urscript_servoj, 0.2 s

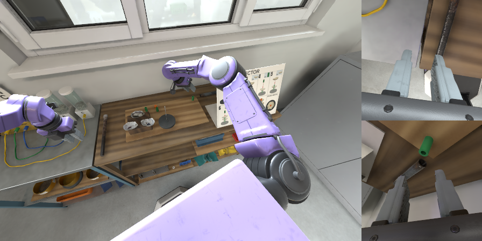R joints 108 20 33 55 -48 -98 110, 632 -398 103, -7 -60 -79, 81 43 -40, 37. L joints 134 29 28 90 113 68 -3, 563 251 137, 5 0 -100, -22 -98 -1, 29. Torso joints 634. Camera 114 -35 620, 51 -29 -81, -48 -87 0
servoj([1.8903, 0.3532, 0.5831, 0.9600, -0.8304, -1.7160, 1.9267]) # right
rq_move(154) # right
servoj([2.3359, 0.5029, 0.4820, 1.5781, 1.9780, 1.1947, -0.0460]) # left
rq_move(177) # left
set_torso([0.634])

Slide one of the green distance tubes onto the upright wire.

servoj([1.8910, 0.3886, 0.6212, 0.9915, -0.8761, -1.7077, 1.6300]) # right
servoj([2.3347, 0.5031, 0.4817, 1.5771, 1.9782, 1.1954, -0.0474]) # left
